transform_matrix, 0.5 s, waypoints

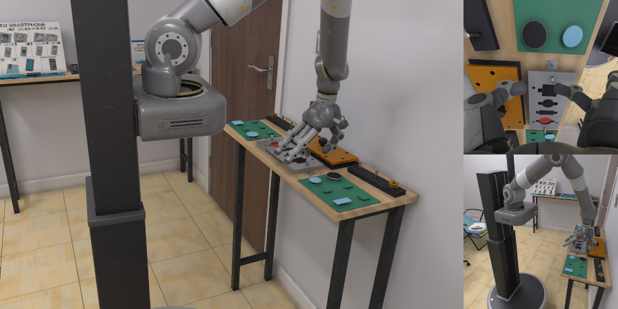R 527 117 905, -1 8 -100, -100 -10 1, 47, tips 0 -36 158, 30 123 158, 0 34 160, -30 123 158. Base. Camera -132 -935 1427, 31 86 -40, 95 -32 3
matrix: 0.097 -0.995 -0.014 0.527 -0.992 -0.098 0.080 0.117 -0.081 0.006 -0.997 0.905; gripper: 0.047; thumb: 0.000 -0.036 0.158; index: 0.030 0.123 0.158; middle: 0.000 0.034 0.160; ring: -0.030 0.123 0.158
base: 0.000 0.000 0.000

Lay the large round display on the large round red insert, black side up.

matrix: 0.100 -0.995 0.003 0.549 -0.995 -0.100 0.003 0.038 -0.003 -0.003 -1.000 0.891; gripper: 0.048; thumb: 0.000 -0.037 0.158; index: 0.030 0.124 0.157; middle: 0.000 0.035 0.160; ring: -0.030 0.124 0.157
